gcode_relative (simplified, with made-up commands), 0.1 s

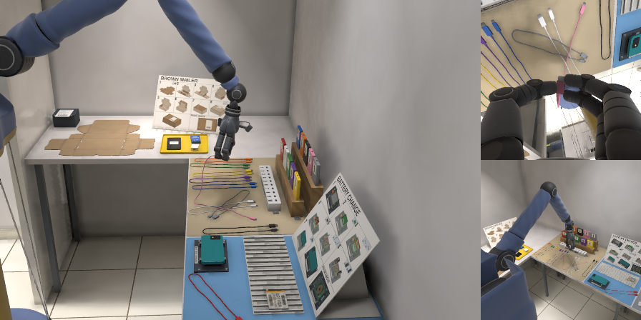R 137 -983 199, -12 16 -98, -95 27 16, 8, tips 0 -17 158, 15 13 160, -15 15 160. Base. Camera -1654 -1014 1012, 91 -2 -42, -1 -100 3

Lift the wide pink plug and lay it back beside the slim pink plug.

G91 G1 X8.7 Y15.2 Z11.3 A2.7 B0.4 C-0.5 S0.0
